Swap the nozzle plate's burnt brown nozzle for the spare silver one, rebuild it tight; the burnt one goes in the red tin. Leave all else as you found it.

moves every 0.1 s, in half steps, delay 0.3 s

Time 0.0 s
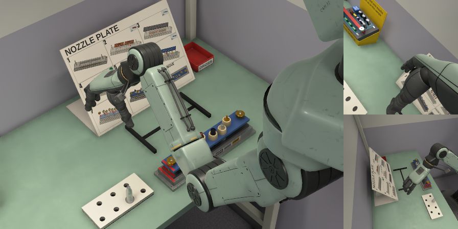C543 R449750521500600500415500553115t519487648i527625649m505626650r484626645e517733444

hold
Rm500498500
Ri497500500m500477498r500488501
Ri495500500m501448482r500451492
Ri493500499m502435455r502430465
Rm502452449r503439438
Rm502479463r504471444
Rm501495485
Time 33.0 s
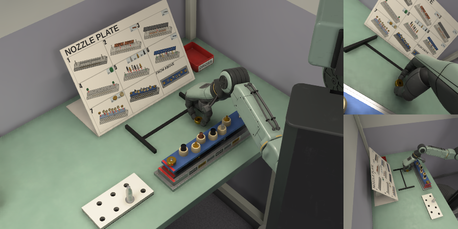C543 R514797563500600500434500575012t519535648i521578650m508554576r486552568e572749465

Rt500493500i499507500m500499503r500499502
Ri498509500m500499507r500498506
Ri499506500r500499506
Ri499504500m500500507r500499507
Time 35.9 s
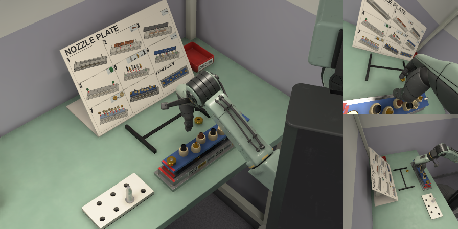C543 R502770532500600501487499599021t519528649i520584650m508552590r487548580e570751453

R477516442497522500500
R482528458497518498500
R488536476497514498500
R494536488497512500500t500503500i500499500
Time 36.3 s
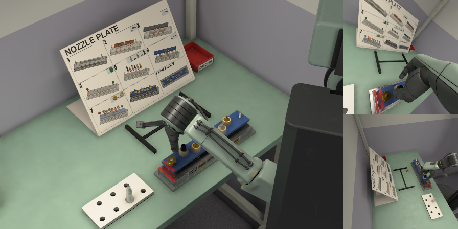C543 R495771513499600501511499599021t519528649i520584650m508552590r487548580e567750450

R498532496t500506500i500495500
R500524500t500507500
R502512501i500495500
Rt500502500i500498500
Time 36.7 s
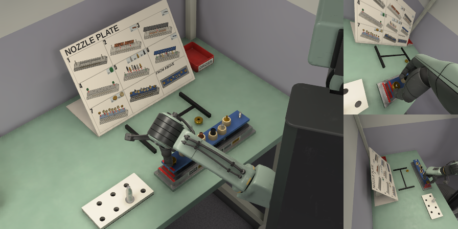C543 R492777507500600501522499598021t519528649i520584650m508552590r487548580e566750449

Rt501510497i502491498m500500498r500500498
Rt502521493i503481494m500499496r500500496
R500502500500498500500t503531488i505472489
R500500500500474500500m500500496r500500496
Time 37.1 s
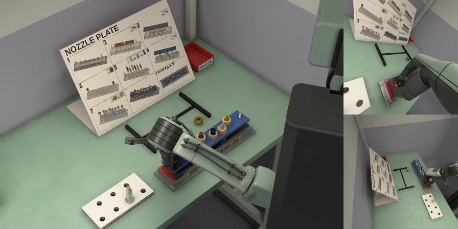C543 R492781506500600500524500597014t519533649i520579650m508552590r487548580e567750448

R502500501500440500500t503527491i504477491m500500497
R500498503500426500500t501511497i501490497m500500499r500500499
R502498501502426501500t500499500i499500500m500500502r500500502
R494500488502446501500t499500500
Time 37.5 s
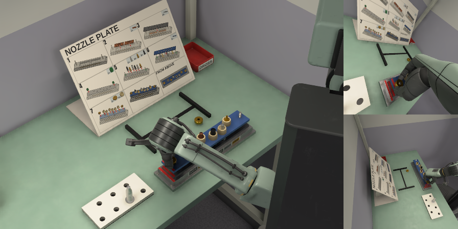C543 R492781506500600500516500599009t519536648i522576649m508552585r487548576e569751448

R485500471500476503500t499501500i500499500m500500502
R478500483499494502500
R477502520i501494499
R501500541i501495499
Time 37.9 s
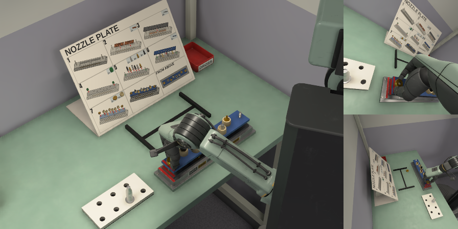C543 R492781505501600500466500594012t520535648i520579650m508552586r487548576e580752444

R540500539t500499500i500499500m500500501r500500501
R557500511t497504499i500501500
R547500476t492510498r500500501
R505498458t496509498
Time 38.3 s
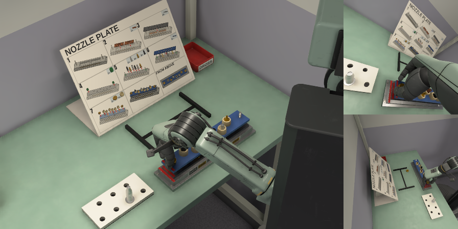C543 R489781507500600499464501593014t522531649i521575649m508552586r487548577e577752445

R460500461t499502500i499501501m500501501r500500501
R440502489t501499501
R450504525t501498501i502488499r500500501
R495500542t501499500i502491498
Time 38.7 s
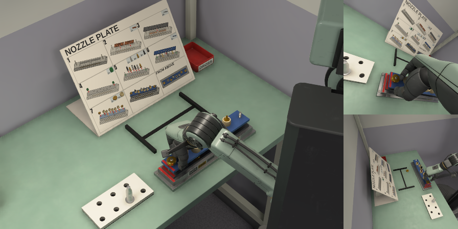C543 R497781506500600500464500593011t519535648i521577650m508552587r487548577e584752442

R544498537i500498499m500500501
R561498510i500501500
R547500476t491509498
R503500457t496507498
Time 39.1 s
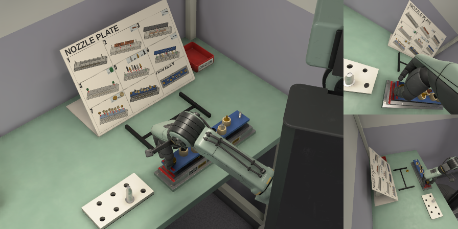C543 R488781507500600500464501593014t522531649i521576650m508552588r487548579e577752446

R457500461t499501500i499501500r500500501
R440500489
R453502524t501499501i502488498
R497500543i501492498
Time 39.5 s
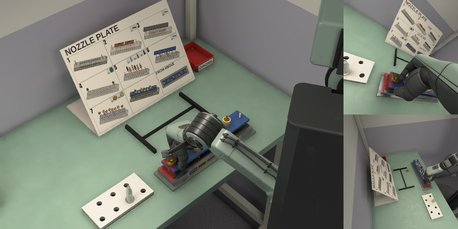C543 R497781505500600500464500593013t519535648i520581651m508552589r487548579e584752442

R543498539i500499500
R558500510
R547502476t492509498i500502501
R505500458t496507498
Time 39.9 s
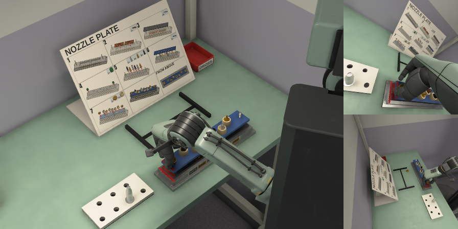C543 R488781507500600500464501593014t522531649i521577650m508552589r487548580e577752445

R458500460t499502500
R440500489t500499500
R452502526i502488498
R496500545t501499500i501492498
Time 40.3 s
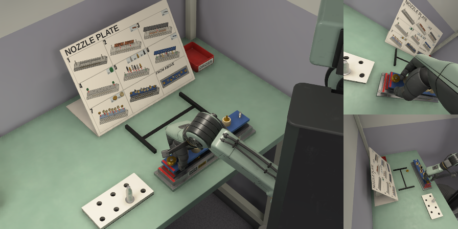C543 R497781505500600500464500593013t519535648i520581651m508552589r487548580e584752442

R543498539i500498499
R559498508i499501500
R548500474t491510499
R505500458t496508499
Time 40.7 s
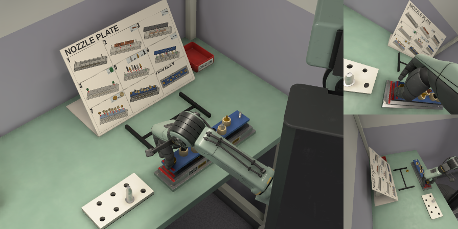C543 R488781508500600499464501593015t522530649i521577650m508552589r487548580e577752446

R457502461t499502499
R440502489
R453502524t501498500i502489499
R495498542i501492499
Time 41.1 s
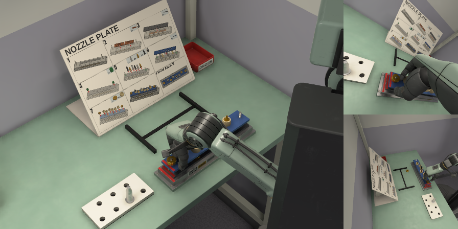C543 R497781505500600500464500593013t519535649i520581650m508552589r487548580e584752442

R543498539i500498500
R560498511i500501500
R547500476t492510498
R523500464t496507499
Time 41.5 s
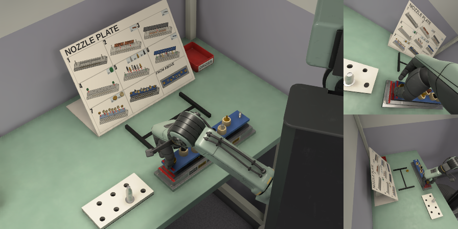C543 R488781507500600500464501593015t522531649i521578650m508552589r487548580e577752445

R506502479t499502500
Rt501500500
Rt501499500
Ri500497499
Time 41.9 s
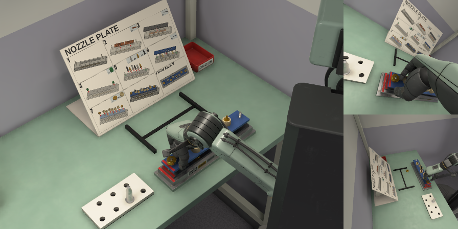C543 R498781505500600500464500593012t519535648i521579650m508552589r487548580e585752441

R480500490
R450500479i500497499
R439500493i500494499
R452502526i502486498
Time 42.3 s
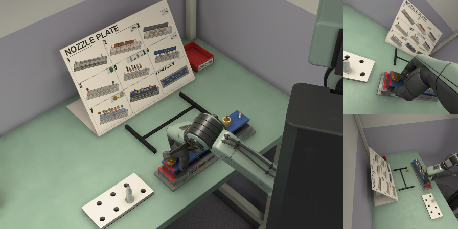C543 R498781505500600500464500593013t519534648i520580650m508552589r487548580e586752441

R495500542500498500500i501490499
R542498538i500499500
R560498511i500503501
R550500475t491509499
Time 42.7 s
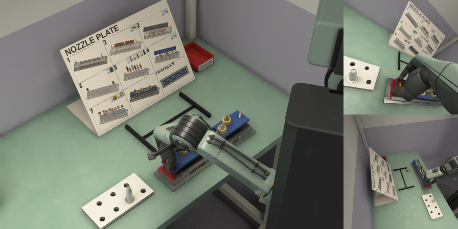C543 R488781505500600500464500593012t519534648i520578650m508552589r487548580e577752445

R505500458t496508499
R457500461t499502500
R440500489t501499500
R453502524i501489498
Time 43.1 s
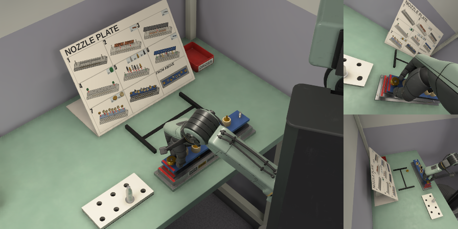C543 R497781507500600500463500593013t520533649i521578650m508552589r487548580e584752442

R497500543i501493498
R543498539i500499500
R560498511
R548500474t491509498
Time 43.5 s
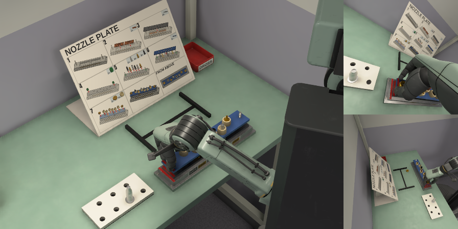C543 R488781505500600500464500593013t519534649i521579650m508552589r487548580e578752445

R505500458t496508499
R457500461t500502500
R440500489
R453502524t501499500i502489498
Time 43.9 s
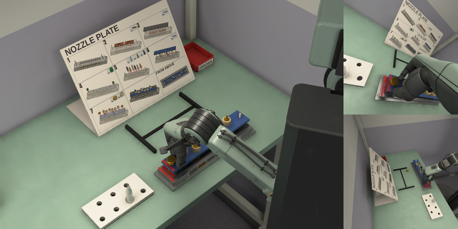C543 R497781507500600500463500593014t520532649i521578650m508552589r487548580e584752442

R497500543i501492498
R543498539i500499500
R558498510
R547500476t491509498
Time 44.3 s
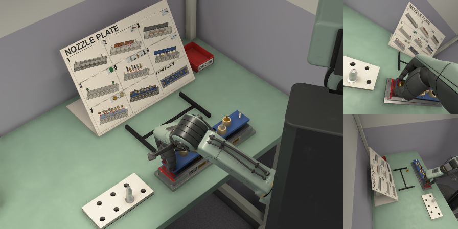C543 R488781505500600500464500593012t519535649i521579650m508552589r487548580e578752445

R505500458t496507499
R457500461t500501500
R440500489
R453502524i502489498
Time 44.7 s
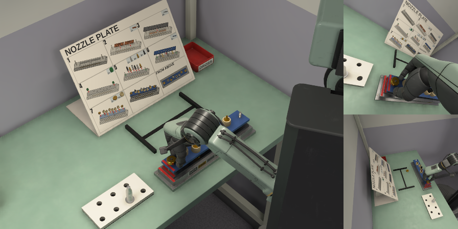C543 R497781507500600500463500593013t520533649i521578650m508552589r487548580e584752442

R497500543i501493498
R543498539i500499499
R558498510
R547500476t491509499i499502501
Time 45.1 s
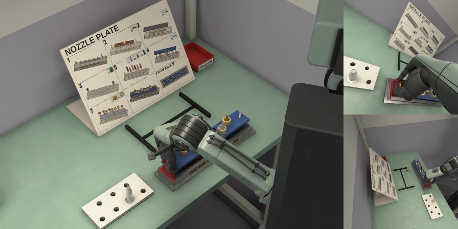C543 R489781504500600500464500593013t519534649i520580651m508552589r487548580e578752445

R505500458t496507499
R458500460t499502499
R440500489
R452502526t501499500i502488498
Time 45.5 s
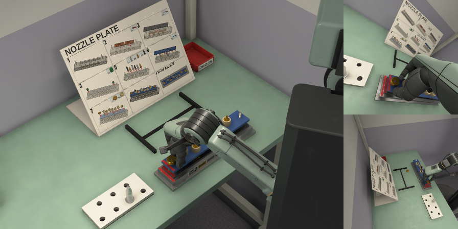C543 R497780507500600500463500593013t520533649i521578650m508552589r487548580e584752442

R496500545i501492498
R543498539i500498499
R561500510i500501500
R548500474t491509499
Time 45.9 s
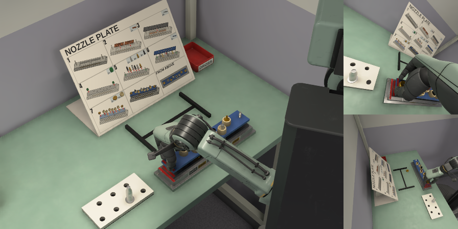C543 R488781505500600500464500593012t519535648i520579650m508552589r487548580e577752445

R505500458t496507499
R457500461t499502499
R440502489
R452502526t501499500i502489499
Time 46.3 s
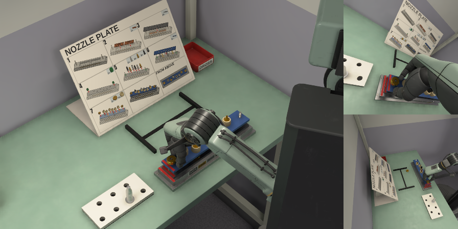C543 R496780508500600500463500593015t521531649i521578650m508552589r487548580e584752442

R496500545i501492499
R543498539i500498500
R561498510i499500500
R548500474t491509498i499502500
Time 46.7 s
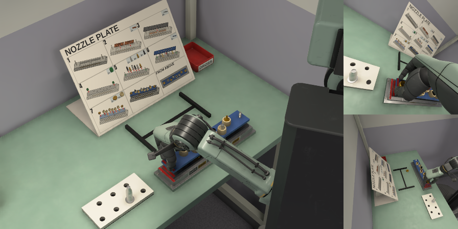C543 R489781504500600500464500593013t519535648i520581650m508552589r487548580e577752445

R524500466t495507498
R506502479t499502500i500501500
hold
Rt501499501i500498500
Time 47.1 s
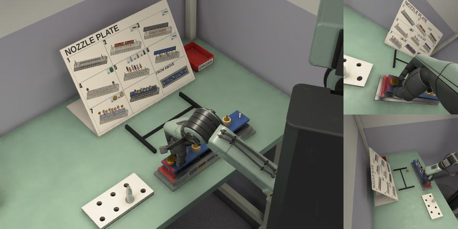C543 R496780508500600500464500593015t521531649i521577650m508552589r487548580e584752442

hold
R479500491i500497500
R449500481
R439500493i501494499
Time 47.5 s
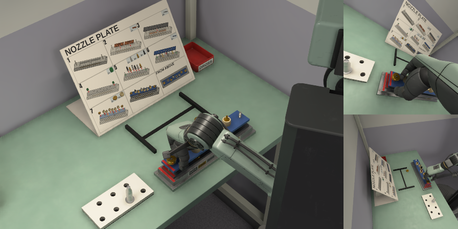C543 R498780504500600500464500593013t519535649i520580650m508552589r487548580e586752441

R453502524i502487498
R495500542i501491498
R543498539i500499500
R561498510i500502500
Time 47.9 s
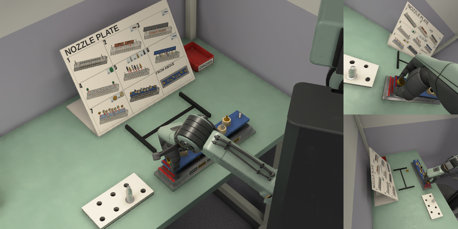C543 R490780503500600500464500593015t519534649i520583651m508552589r487548580e580752444

R550500475t491509498
R505500458t496507498i500502500
R457500461t499502499
R439500490
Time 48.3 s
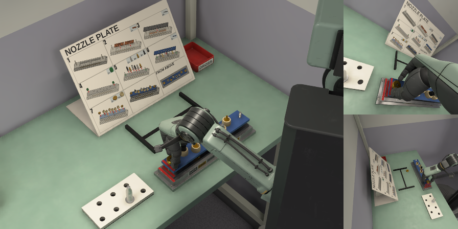C543 R495780509500600500463500593017t522529650i521576650m508552589r487548580e581752443

R453502524t501499501i502489499
R490500533
R527498511t501499500i500499500
R536498496
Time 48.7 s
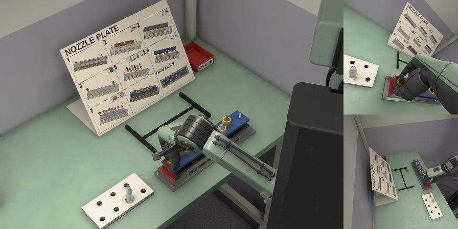C543 R490780503500600500464500593013t519535648i520582651m508552589r487548580e580752444

R519500495t497503499
hold
Rt499500500
Rt501502500i500497500
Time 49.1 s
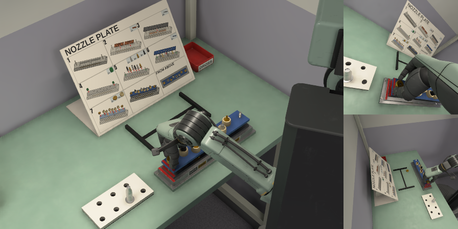C543 R492780506500600500463500593014t520532649i521578650m508552589r487548580e580752444

Rt501506499i501493499m500500499r500500498
Rt501511497i501489497m500500496r500500496
Rt501512497i502489496
R500500500500488500500t501512497i502488496m500500496r500500496
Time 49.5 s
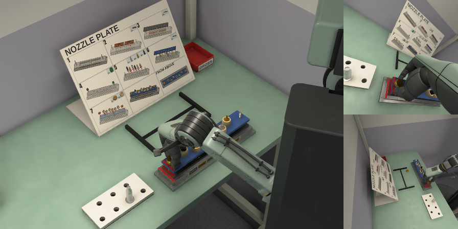C543 R492780506500600500463500593013t519533649i521578650m508552589r487548580e580752444

R500498500500470500500m500500496r500500497
R500496500500458500500i501489497m500500496r500500497
R502496501500454500500m500500496r500501497
R502492501500466500500
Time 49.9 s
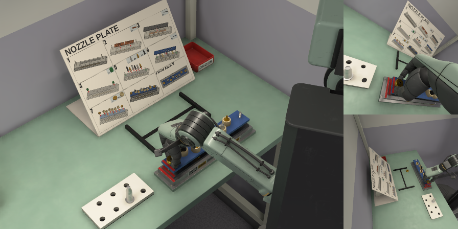C543 R492780506500600500460500592010t519535648i521576650m508553585r487549575e581752444

R500482500m500500496r500501497
R500472500
R501468498499500502500m500500497r500501497
R500468500m500501498
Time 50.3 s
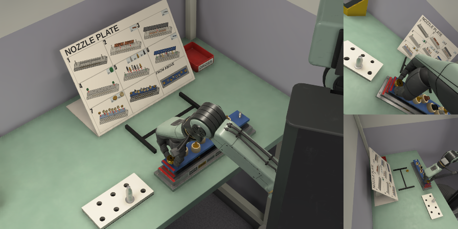C543 R492779506501600500435500576010t519535648i521576650m508553580r487549572e583752442

R500474500
R500482500r500501499
hold
hold
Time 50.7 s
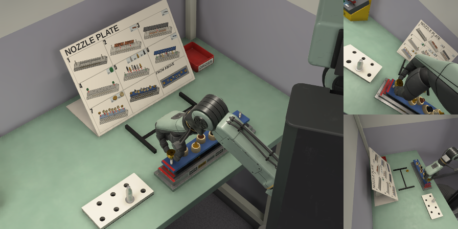C543 R492773506500600500434500575010t519535648i521576650m509553577r487550568e581752444

R499500502
R497500513
R495500529
R491500554
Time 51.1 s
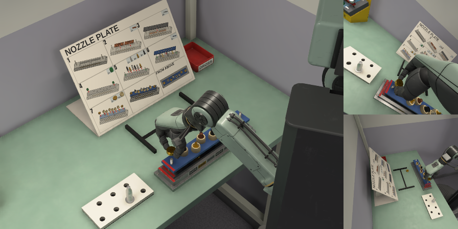C543 R492771506500600500434500575011t519535648i521576650m509554576r486551567e580752444

R488500577
R487498589
R485498587
R487500576
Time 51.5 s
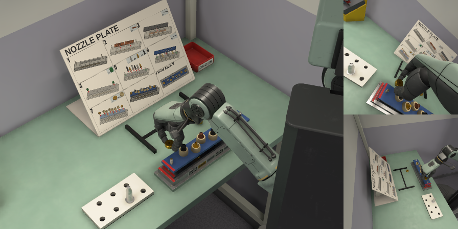C543 R491771515500600499434500575011t519535648i521576650m509554576r486551567e576751447

R492506559
R494514543
R495526532
R496540518
